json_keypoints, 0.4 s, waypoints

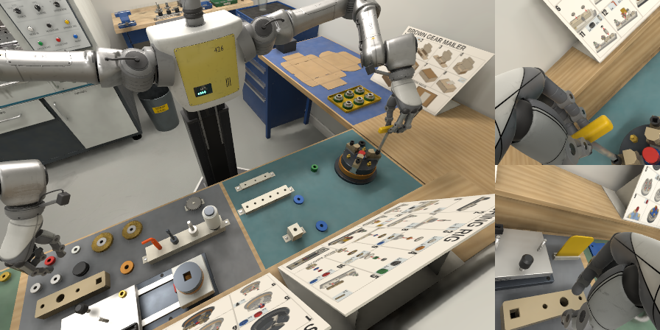R 474 -613 170, 0 1 -100, 71 -70 0, 10, tips 16 33 135, 17 71 136, 7 47 81, -11 43 71. L 592 437 224, 3 0 -100, -96 27 -3, 9, tips 17 -38 134, 26 -63 135, 7 -64 135, -11 -47 60. Camera 897 -240 732, -60 27 -75, 47 88 -6
{"right": {"points": [473.4, -614.4, 289.7, 463.2, -602.8, 169.8, 484.7, -624.1, 169.7], "thumb": [15.6, 32.6, 134.5], "index": [16.8, 71.2, 135.7], "middle": [6.7, 46.9, 80.6], "ring": [-10.9, 43.4, 71.1]}, "left": {"points": [588.5, 437.2, 343.9, 577.7, 440.9, 223.5, 605.6, 433.0, 224.3], "thumb": [16.6, -38.1, 133.7], "index": [26.3, -63.2, 135.4], "middle": [7.0, -63.5, 135.0], "ring": [-10.7, -47.0, 60.2]}}

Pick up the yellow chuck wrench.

{"right": {"points": [473.2, -614.6, 289.7, 462.9, -602.9, 169.8, 484.6, -624.4, 169.7], "thumb": [15.7, 32.6, 134.6], "index": [16.6, 71.6, 135.7], "middle": [6.6, 46.8, 80.5], "ring": [-10.9, 43.4, 71.2]}, "left": {"points": [587.7, 437.4, 341.9, 581.7, 440.5, 221.7, 601.1, 435.4, 222.3], "thumb": [21.6, -86.2, 104.6], "index": [20.3, -36.5, 122.1], "middle": [5.0, -38.4, 120.9], "ring": [-10.6, -46.3, 60.6]}}
